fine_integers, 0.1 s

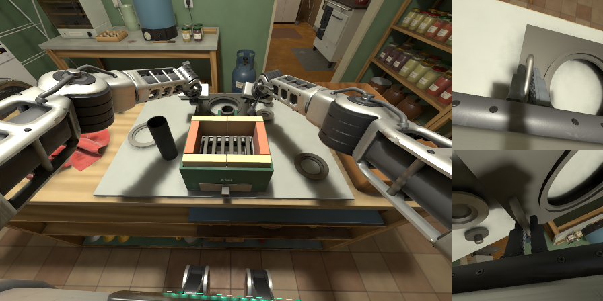R 738 -62 69, 64 22 -74, -4 97 26, 10. L 730 153 70, 64 3 -77, 4 -100 0, 10. Base. Head 3 50. Camera 117 4 470, 64 3 -77, 5 -100 0
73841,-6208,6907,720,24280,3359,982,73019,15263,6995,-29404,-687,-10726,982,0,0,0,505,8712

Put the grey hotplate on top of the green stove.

73934,-6103,8906,720,24268,3354,0,73117,15267,8894,-29394,-698,-10747,0,-1,1,-2,486,8712
